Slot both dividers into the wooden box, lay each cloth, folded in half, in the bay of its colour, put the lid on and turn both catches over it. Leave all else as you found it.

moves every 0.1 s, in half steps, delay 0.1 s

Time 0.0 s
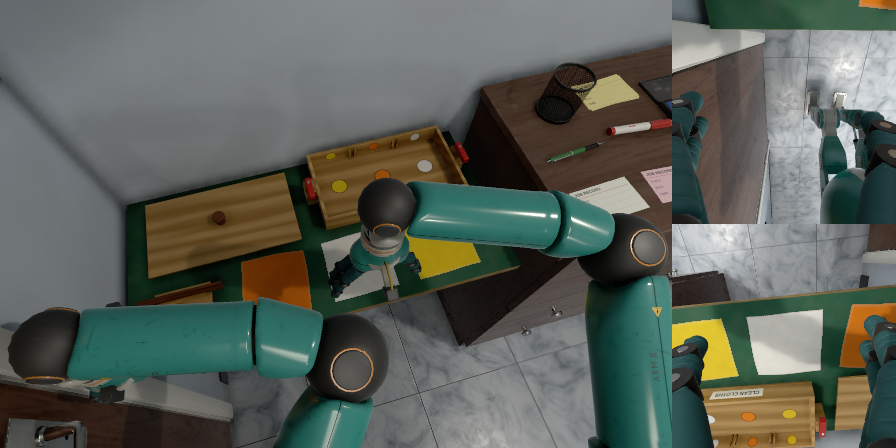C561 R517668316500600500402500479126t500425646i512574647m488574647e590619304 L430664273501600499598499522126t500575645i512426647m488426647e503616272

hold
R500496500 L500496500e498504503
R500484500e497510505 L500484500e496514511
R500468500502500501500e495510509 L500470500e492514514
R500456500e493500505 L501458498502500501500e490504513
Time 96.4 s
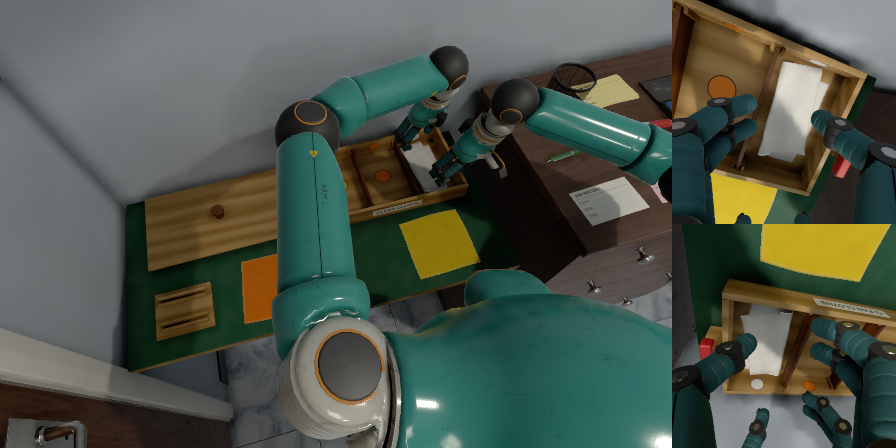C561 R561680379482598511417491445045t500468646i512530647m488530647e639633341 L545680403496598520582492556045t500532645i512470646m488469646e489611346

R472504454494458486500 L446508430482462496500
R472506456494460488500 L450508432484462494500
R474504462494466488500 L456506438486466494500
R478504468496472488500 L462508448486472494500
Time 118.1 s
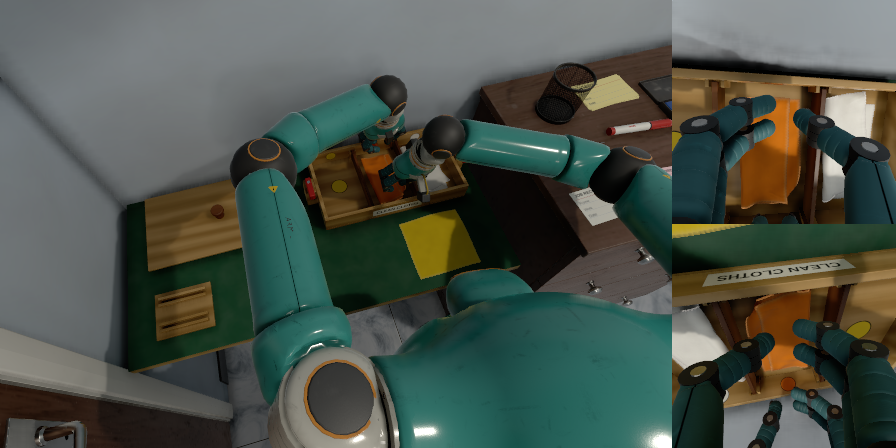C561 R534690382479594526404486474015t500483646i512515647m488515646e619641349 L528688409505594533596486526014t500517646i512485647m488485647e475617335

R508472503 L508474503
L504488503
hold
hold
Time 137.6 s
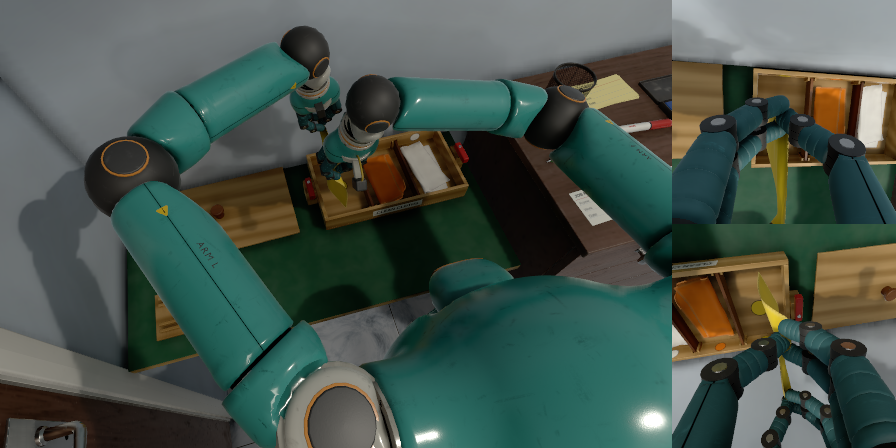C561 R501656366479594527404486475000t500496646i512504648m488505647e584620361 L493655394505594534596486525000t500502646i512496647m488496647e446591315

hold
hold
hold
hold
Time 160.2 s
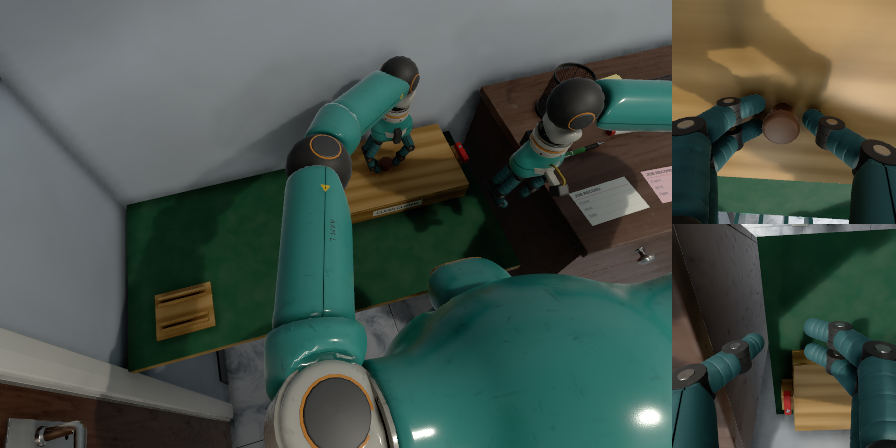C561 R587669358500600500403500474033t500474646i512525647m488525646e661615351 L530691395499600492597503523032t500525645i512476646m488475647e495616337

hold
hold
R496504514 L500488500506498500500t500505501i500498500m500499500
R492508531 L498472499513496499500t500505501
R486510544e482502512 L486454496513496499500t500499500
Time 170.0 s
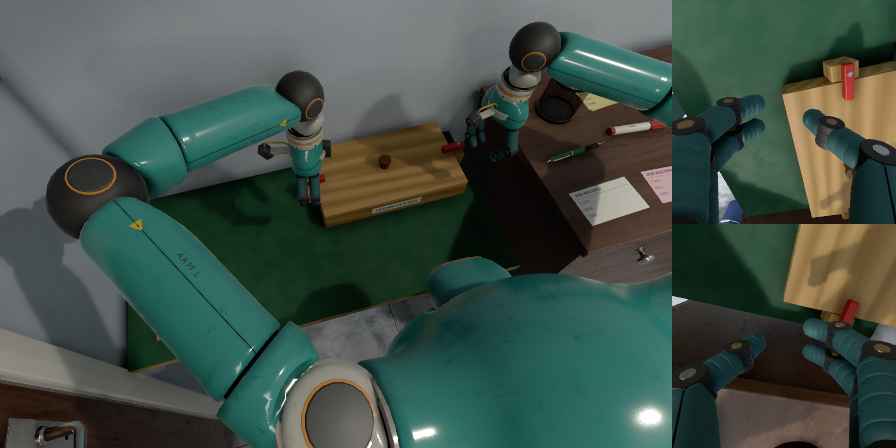C561 R578666386500600500449500586031t500475646i512524647m488524647e647620359 L489666362500600500502500600031t500525646i512476646m488476647e439591308

done
